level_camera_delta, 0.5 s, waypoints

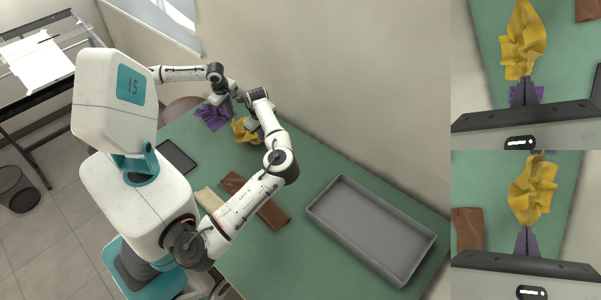R 87 881 820, 10 97 22, 74 -22 64, 2. L -42 880 960, 17 97 16, -66 23 -72, 2. Base. Camera 1025, -6 76 65, 100 7 0

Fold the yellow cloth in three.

R536442487506499486501 L522444500510505491501 B500500500
